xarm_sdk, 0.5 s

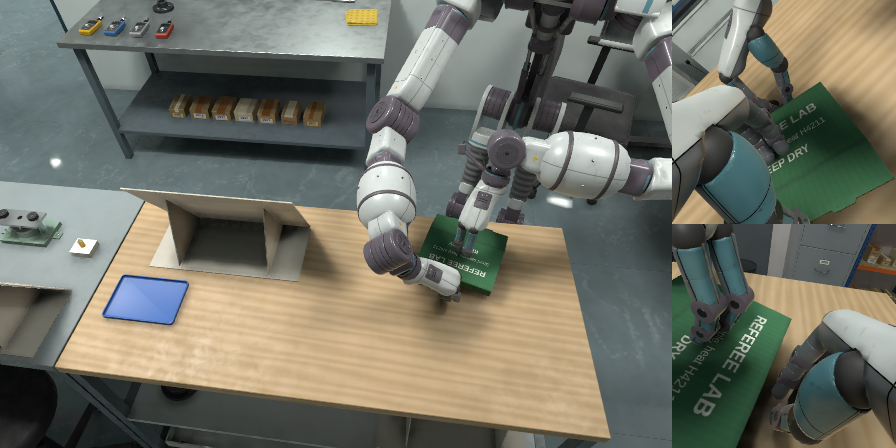R 727 -16 30, -34 -2 -94, -3 100 -1, 7, tips 22 45 153, 29 72 155, 6 72 154. L 578 3 89, -18 -1 -98, -98 -2 18, 68, tips 21 -14 153, 30 -102 155, 6 -102 154. Base. Camera 1416 73 1042, -57 -32 -76, -46 89 -3
right.set_servo_cartesian([727.2, -15.9, 30.0, -179.4, -20.1, -178.3])
right.set_gripper_position(47)
right.move_thumb(21.7, 44.6, 153.0)
right.move_index(29.4, 71.6, 154.9)
right.move_middle(6.1, 71.5, 154.5)
left.set_servo_cartesian([577.6, 3.0, 89.0, 169.7, -0.1, -88.8])
left.set_gripper_position(485)
left.move_thumb(21.4, -13.7, 153.4)
left.move_index(29.8, -101.8, 154.6)
left.move_middle(5.9, -102.1, 154.4)
base.move(0.0, 0.0, 0.0)

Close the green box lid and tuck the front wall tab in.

right.set_servo_cartesian([711.1, -9.3, 26.2, -179.6, -20.0, -178.3])
right.set_gripper_position(48)
right.move_thumb(21.5, 44.6, 153.0)
right.move_index(29.4, 71.8, 154.9)
right.move_middle(6.0, 71.7, 154.6)
left.set_servo_cartesian([582.6, 3.4, 79.1, 179.6, 0.1, -88.6])
left.set_gripper_position(410)
left.move_thumb(21.6, -13.7, 153.7)
left.move_index(29.8, -102.5, 154.6)
left.move_middle(5.9, -102.0, 154.5)
base.move(0.1, 0.0, 0.0)
